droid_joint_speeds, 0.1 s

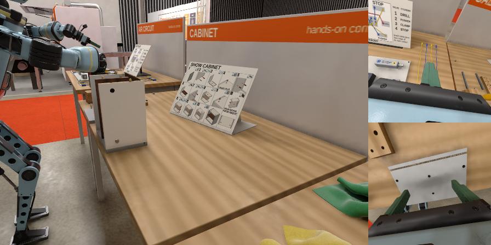R joints 91 54 -82 107 74 -84 53, 468 -275 833, 0 0 -100, 0 -100 0, 106. L joints 126 78 -99 116 50 -45 51, 595 391 1086, 87 -7 -50, -8 -100 -1, 0. Torso joints 430. Base. Camera 279 -1516 1139, 45 83 -33, 88 -48 1

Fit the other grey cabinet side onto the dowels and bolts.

[-0.15, -0.05, -0.04, -0.10, -0.13, 0.14, 0.05, 0.04, 0.00, -0.01, 0.00, 0.00, 0.00, 0.00, 0.00, 1.00, 0.000, 0.000, 0.000, 0.00]
